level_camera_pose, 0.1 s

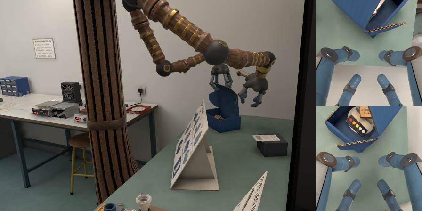R 512 433 1555, -15 88 45, 96 1 29, 60, tips 0 -40 179, 39 0 179, 0 40 179, -40 0 179. L 420 433 1859, 5 98 -20, -96 -1 -28, 61, tips 0 40 178, 40 0 179, 0 -40 179, -40 0 179. Base. Camera 629, -1 27 96, 100 5 0
R628608639485588545596501529060t500500500i500500500m500500500r500500500 L605608715505598480404499472061t500500500i500500500m500500500r500500500 B500500500

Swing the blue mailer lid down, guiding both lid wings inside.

R625608643487588545596499529059i501500500r500500501 L603608710507598480404501471061i500499500
